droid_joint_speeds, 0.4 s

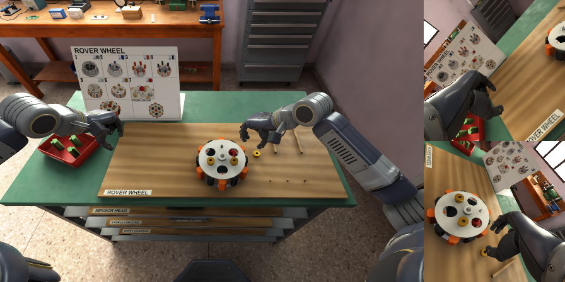R joints 51 58 -76 97 65 -69 -11, 508 -137 122, 0 0 -100, 67 74 0, 38, tips 15 21 124, 24 73 125, 6 73 125, -10 40 66, -21 40 59. L joints 79 82 -90 109 72 -57 18, 474 295 174, 0 0 -100, -96 26 0, 23, tips 15 -20 125, 15 -73 126, 6 -44 74, -10 -40 66, -21 -39 60. Torso joints 604. Base. Head 0 52. Camera 108 0 638, 61 0 -79, 0 -100 0

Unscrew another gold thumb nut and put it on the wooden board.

[-0.83, -0.42, 0.09, 0.46, -1.77, -0.90, 2.38, 0.60, 0.000, 0.000, 0.000, 0.000, 0.000, 0.000, 0.000, 0.000, 0.000, 0.000, 0.000, 0.000, 0.000, 0.000, 0.000, 0.00, 0.00, 0.00, 0.00, 0.00, 0.00, 0.00, 0.76, 0.000, 0.000, 0.000, 0.000, 0.000, 0.000, 0.000, 0.000, 0.000, 0.000, 0.000, 0.000, 0.000, 0.000, 0.000, 0.001, 0.000, 0.000, 0.000, 0.00, 0.00]
